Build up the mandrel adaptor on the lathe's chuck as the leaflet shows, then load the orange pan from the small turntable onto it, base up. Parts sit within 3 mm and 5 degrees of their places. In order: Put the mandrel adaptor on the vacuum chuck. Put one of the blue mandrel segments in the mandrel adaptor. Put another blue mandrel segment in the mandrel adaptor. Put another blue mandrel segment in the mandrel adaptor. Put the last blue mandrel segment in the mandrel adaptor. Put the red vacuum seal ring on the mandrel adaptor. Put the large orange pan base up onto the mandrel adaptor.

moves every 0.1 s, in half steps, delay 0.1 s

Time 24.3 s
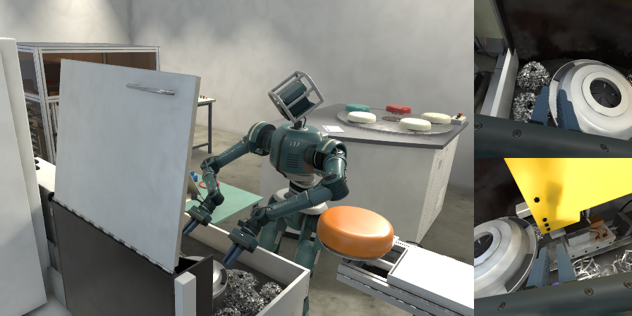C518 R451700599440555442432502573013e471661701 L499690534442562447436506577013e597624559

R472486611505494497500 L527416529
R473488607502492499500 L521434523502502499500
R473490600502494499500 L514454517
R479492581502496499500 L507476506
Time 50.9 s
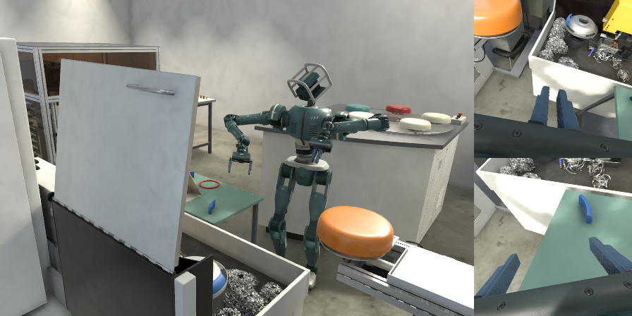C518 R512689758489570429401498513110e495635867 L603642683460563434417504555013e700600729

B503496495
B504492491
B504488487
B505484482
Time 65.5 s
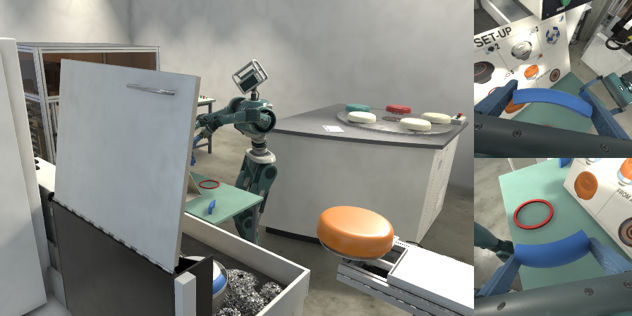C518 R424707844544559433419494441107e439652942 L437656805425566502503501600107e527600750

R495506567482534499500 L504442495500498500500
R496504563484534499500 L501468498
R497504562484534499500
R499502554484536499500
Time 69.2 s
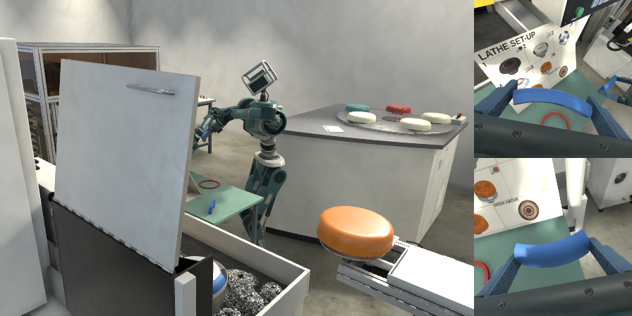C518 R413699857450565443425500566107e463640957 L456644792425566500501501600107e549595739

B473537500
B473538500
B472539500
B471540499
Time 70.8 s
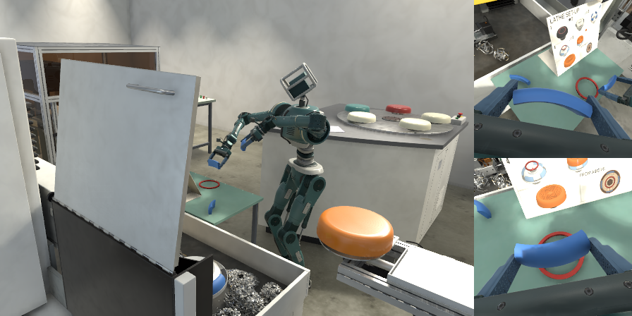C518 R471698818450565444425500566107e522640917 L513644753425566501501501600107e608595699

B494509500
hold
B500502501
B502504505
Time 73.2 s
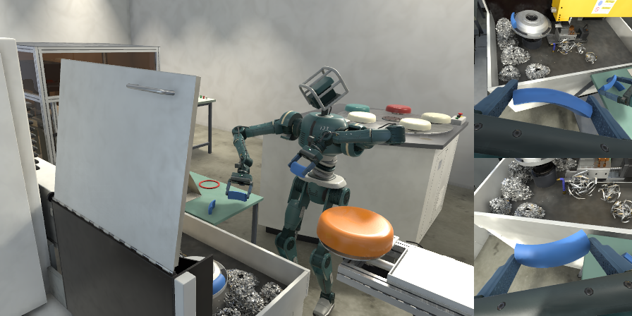C518 R510698693480566427404499527107e511640802 L577644653432566468457501590107e686595646

B506516518
B504511513
R499500502498500499500 B502506508
R499498502 B502502503
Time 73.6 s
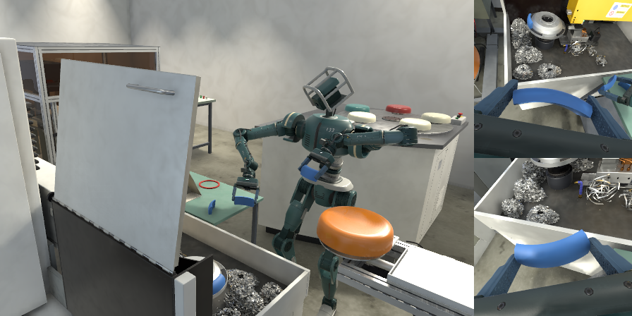C518 R519698677484566426402499520107e512640788 L588644642435566463452501588107e696595642

R499498502 B508501500
B520501500
B533502501
B545502501
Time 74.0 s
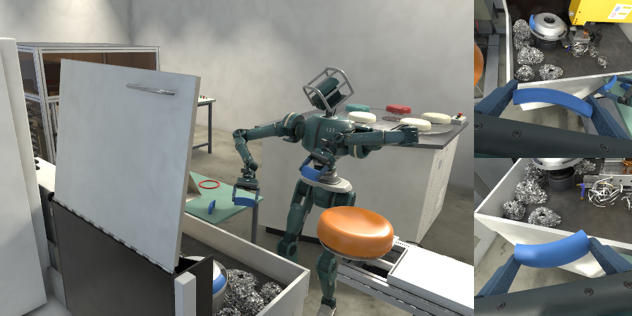C518 R519698675485565425402500520107e511641785 L589643640435566462451501587107e695595639

B554503500
B560503500
B564503501
B566503501
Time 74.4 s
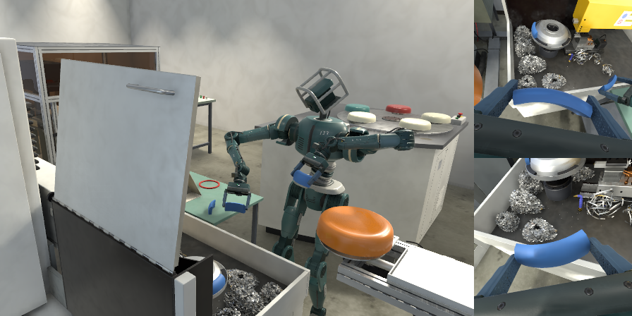C518 R505698656485565425402500519107e498641767 L575643621435566463451501587107e682595622

B566503501
B561503500
B555503500
B546502500
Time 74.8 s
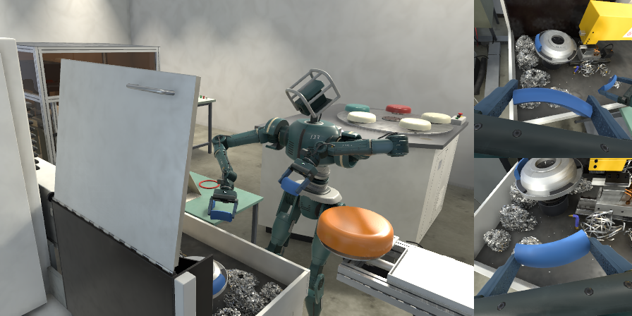C518 R489699633485565426402500519107e481641745 L558644598435566463451501587107e666595600

B536502501
B524501501
B511500500
hold
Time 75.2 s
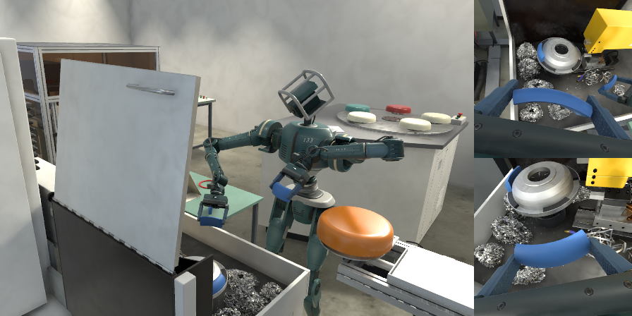C518 R479699620486565426402500519107e471641732 L549644585435567463450501587107e657595587

hold
hold
hold
hold
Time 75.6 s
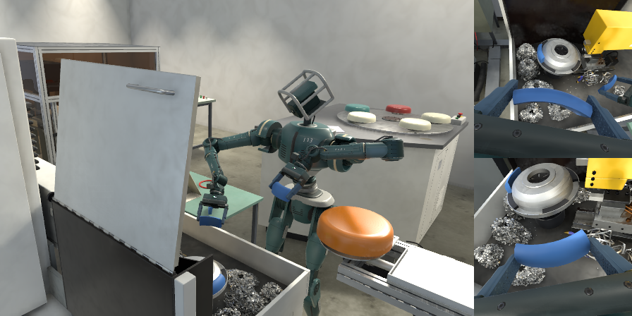C518 R479698620485565425402500519107e471641732 L549644586435566462450501587107e656595587

hold
R510496480500508500500
R520492458500516500500
R533492435500526500500
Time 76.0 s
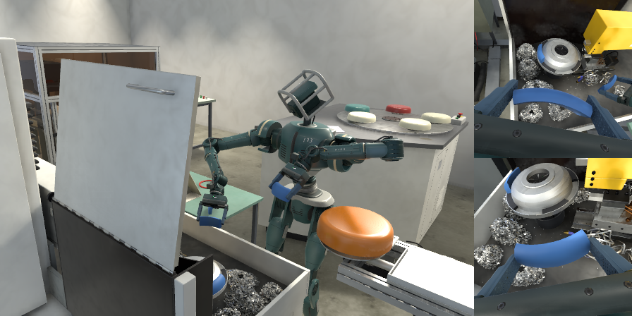C518 R479698620485565426402500520107e471641730 L549644585435566462450501587107e656595587

R539494422500532500500
R545502415500536500500
R544508413500536500500
R543514415500534500500
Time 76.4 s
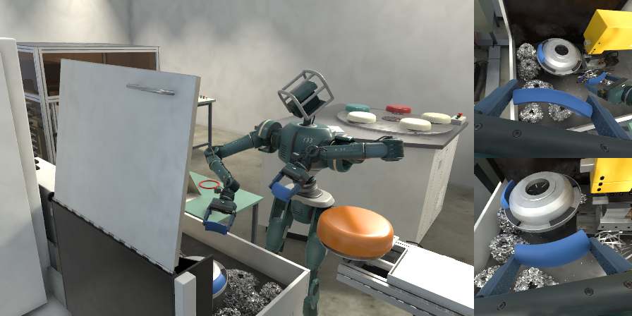C518 R486697605471565430408500538107e476649710 L549644585435566462450501587107e656595587

R538518426500530500500
R531518444500524500500
R522514461500518500500
R512508481
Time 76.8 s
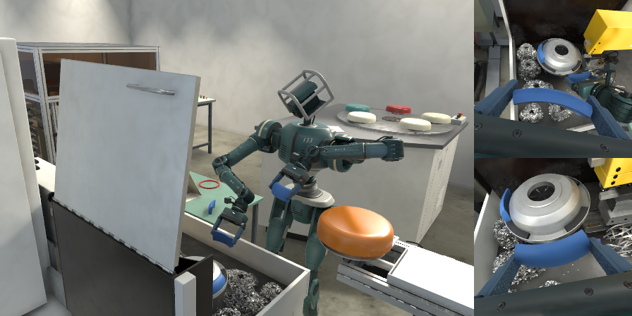C518 R495700589456566439419500559107e489654688 L549644585435566462450501587107e656595587

R504502493
hold
R500498500
hold
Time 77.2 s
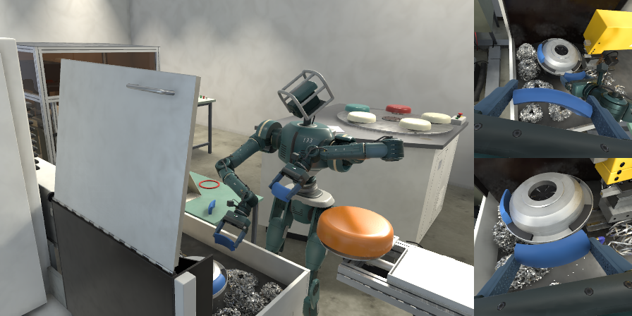C518 R497702585452566442423500564107e492655685 L548644585435566462450501587107e656595587

hold
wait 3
R489504482500502500500
R475508464
R464512446
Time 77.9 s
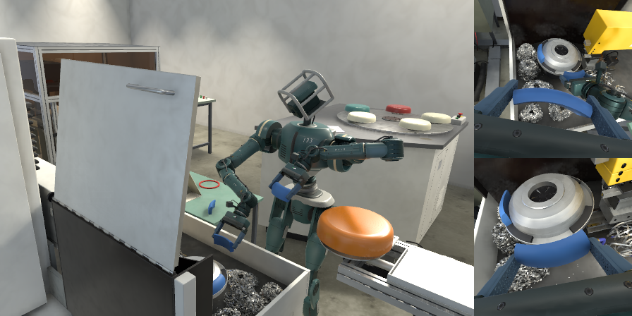C518 R495702582452566442423500564107e492655684 L549644585435566462450501587107e656595587

R458518438496500499500
R463528448495502496500
R475540466493502494500
R489542486493502494500
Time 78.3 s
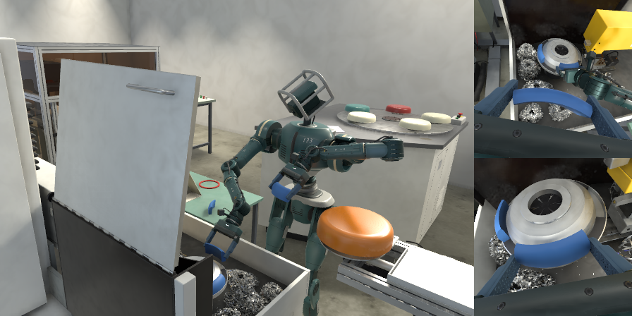C518 R488707571452566441424503565107e499654676 L549644585435566462450501587107e656595587

R497538497495500494500
R499522502
R497510503498498499500
R497502503500496500500
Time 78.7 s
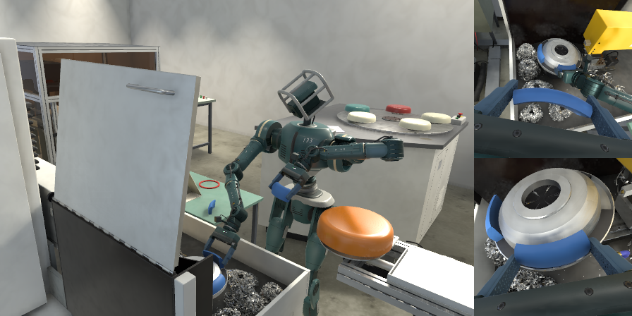C518 R486714570454565440424507565107e503657675 L548644585435566462450501587107e656595587

R497502503502496501500
R499506502505498506500
R500510500507500510500
R501512498508502509500
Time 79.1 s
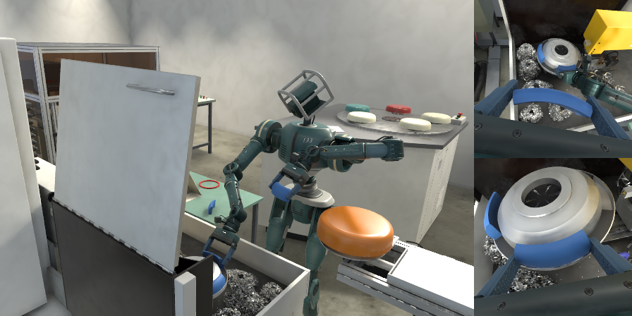C518 R486715570454565440422504563107e502657676 L549644585435566462450501587107e656595587

R501510498505502506500
hold
hold
hold
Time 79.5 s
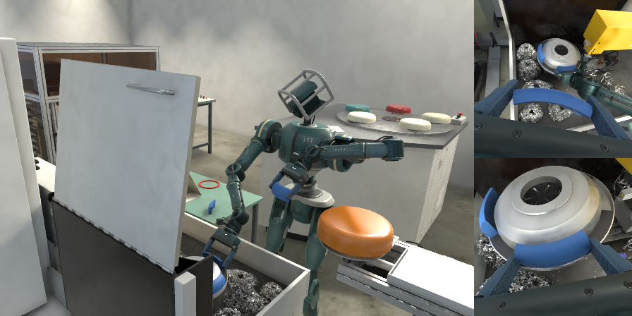C518 R486716570451565442423499564107e505657673 L549644585435566462450501587107e656595587

R502502501
R502500501500502500510
hold
R502496501
R501476502
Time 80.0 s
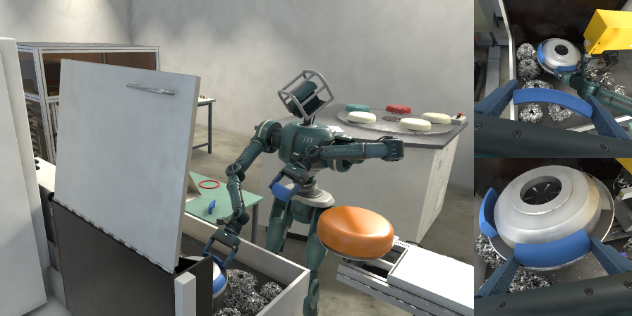C518 R486716570451565442423500564110e505658673 L548644585435566462450501587107e656595587

R504454507
R513436520
R517430540
R506440566
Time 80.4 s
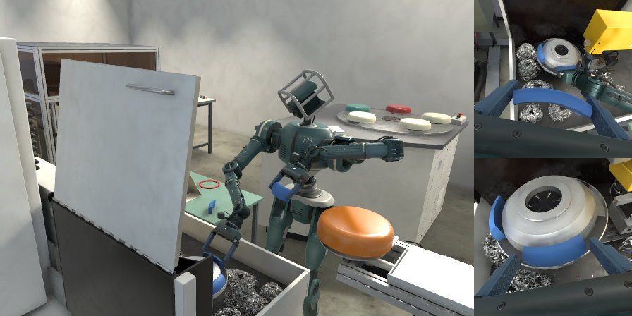C518 R488708572451565442424499564110e500655676 L549644585435566462450501587107e656595587

R491458587500502500500
R482474599500504500500
R479484600500506500500
R479494600e451492582
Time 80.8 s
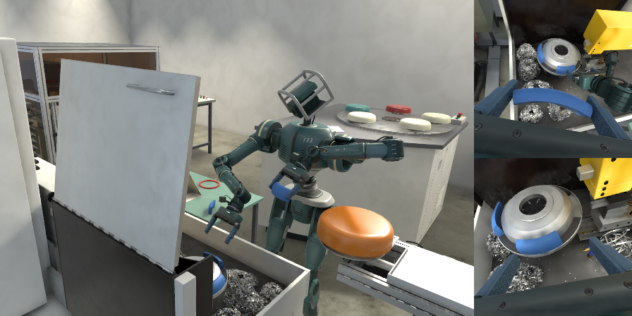C518 R487697589450565442424500565110e487653690 L548644585435566462451501587107e656595587

R479498602500504500500
R478500606500504500500
R478500604500504500500
R480500598500504500500
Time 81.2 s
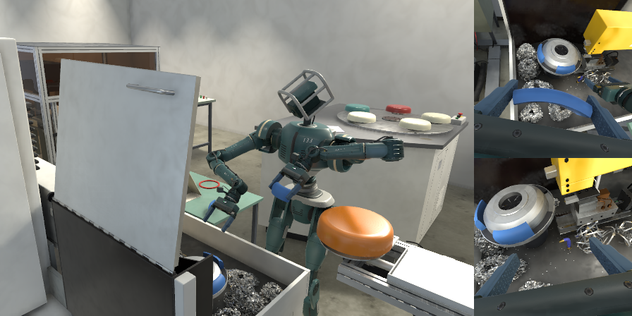C518 R483696610448564443426500567110e478652708 L549644585435566462451501587107e656595587

R483500587502504501500
R486500569502504501500
R489500551
R494500527500502500500
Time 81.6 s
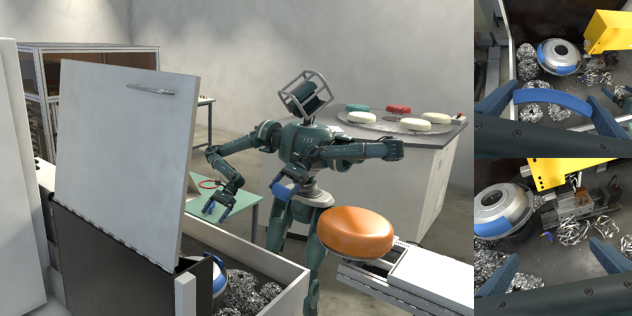C518 R479695628447564445428499569110e474650725 L549644585435566462450501587107e656595587

hold
hold
hold
B500500498
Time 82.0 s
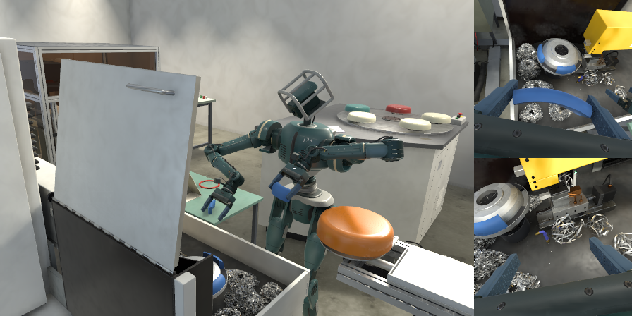C518 R478695632446564445428500570110e473649728 L549644585435566462450501587107e656595587

B501501490
B503501479
B505502468
B507503458
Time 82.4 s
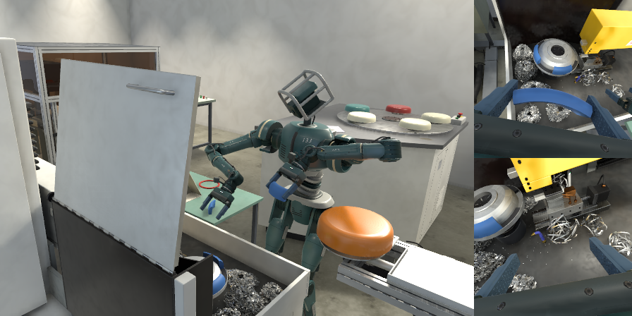C518 R477695635445564447431499572110e474649731 L545644586434566464453501588107e653595585

B508504449
B509504440
B510504433
B512504427
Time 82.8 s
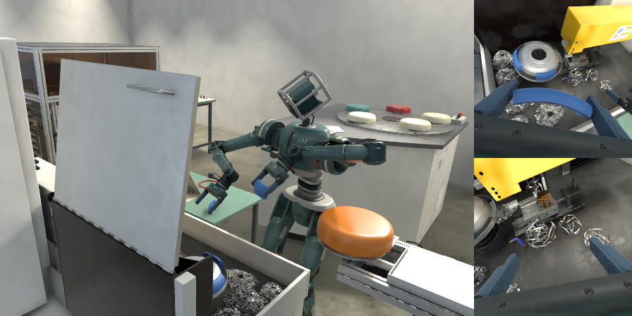C518 R466695652436564457444499583110e478649745 L525644593429566476468501595107e634595575

B513504423
B513505419
B513505418
B513505418
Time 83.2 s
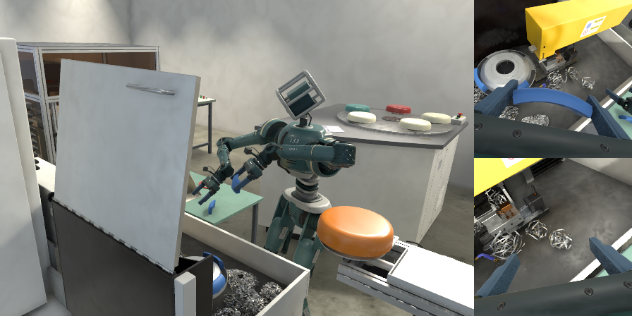C518 R456695675429564470461500592110e489649766 L503644605426566490488501599107e603595565

B512504421
B512504422
B511504428
B510504435
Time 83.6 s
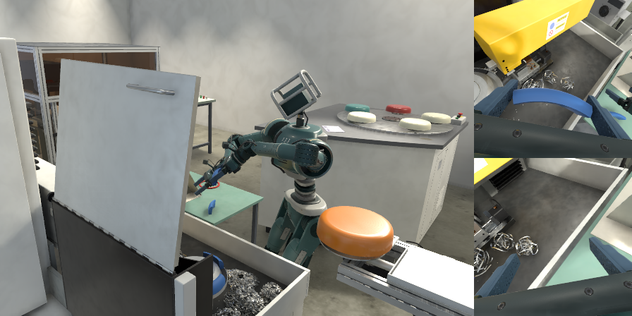C518 R452695708424564490487500599110e505649785 L478644628426566510514501599107e568595563

B509504442
B508503450
B506503459
B505502469
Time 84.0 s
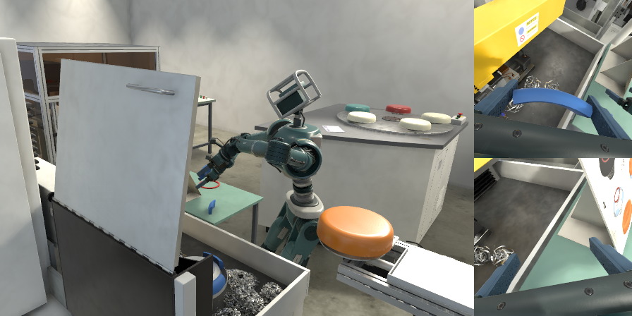C518 R453695728423564502503500600110e519649796 L467644645428566522530501595107e543595566

B503501480
B502500491
hold
hold
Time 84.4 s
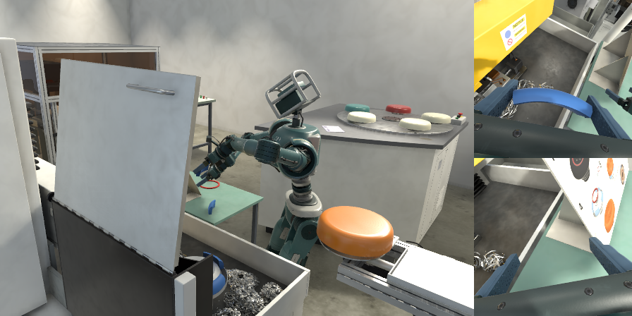C518 R454695734424564506508500600110e525649799 L463644650430566526535501594107e534595569

hold
hold
hold
L490516483505494506500
L480536461509488511500
